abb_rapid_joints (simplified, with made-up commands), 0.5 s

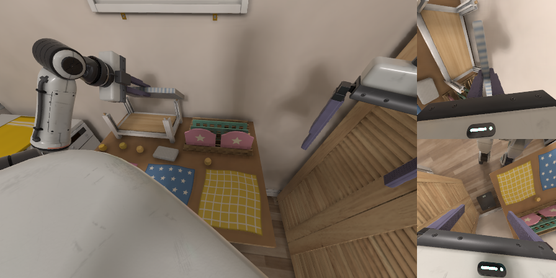R joints 113 21 -87 90 -68 101 -108, 431 -61 253, -1 1 -100, 0 100 1, 128. L joints -14 50 61 131 56 -96 -66, 385 554 225, 73 27 -62, 53 34 77, 19. Torso joints 393. Base. Head 38 45. Camera 134 50 476, 55 43 -71, 62 -79 0
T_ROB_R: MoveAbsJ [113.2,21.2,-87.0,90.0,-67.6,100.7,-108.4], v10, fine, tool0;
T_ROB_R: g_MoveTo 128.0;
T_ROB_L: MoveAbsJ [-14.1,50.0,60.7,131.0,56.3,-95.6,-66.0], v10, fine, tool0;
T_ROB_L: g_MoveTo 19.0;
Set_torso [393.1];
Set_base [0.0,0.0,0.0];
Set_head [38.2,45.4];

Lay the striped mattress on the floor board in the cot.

T_ROB_R: MoveAbsJ [113.3,21.1,-87.0,90.1,-67.6,100.8,-108.4], v10, fine, tool0;
T_ROB_L: MoveAbsJ [-18.6,30.5,69.2,133.5,53.5,-80.3,-86.0], v200, fine, tool0;
T_ROB_L: g_MoveTo 0.4;
